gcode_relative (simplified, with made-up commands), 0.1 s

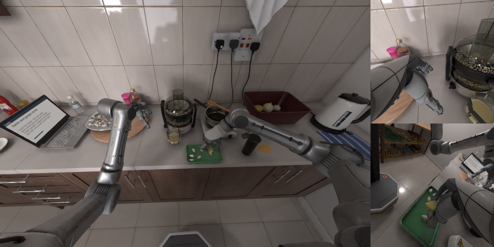R 507 -154 58, 0 0 -100, -16 99 0, 14, tips 16 29 123, 18 72 123, 7 48 68, -11 46 61. L 685 175 133, 8 -50 -86, -99 -15 -1, 101, tips 9 7 134, 25 -110 136, 6 -110 136, -11 -110 132. Base. Head -3 43. Camera 138 -6 599, 73 -4 -68, -5 -100 0

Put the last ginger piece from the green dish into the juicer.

T1 G91 G1 X11.1 Y8.4 Z18.2 A0.0 B0.0 C-1.7 S0.3
T2 G91 G1 X0.4 Y0.2 Z-0.3 A0.0 B0.0 C0.0 S100.8
